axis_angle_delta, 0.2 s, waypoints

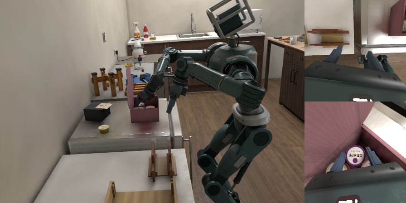R 556 -27 108, 55 -32 -77, -52 -86 -1, 62. L 372 328 222, 33 -7 -94, -21 -98 0, 75. Base. Camera 378 1437 671, 6 -93 -35, -100 -4 -7

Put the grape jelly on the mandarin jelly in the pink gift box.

right position: 0.0 0.0 0.0; rotation: 0.68 -0.54 0.49 0.1; gripper: 7.1
left position: 0.0 0.0 0.0
base: 0.0 0.0 0.0
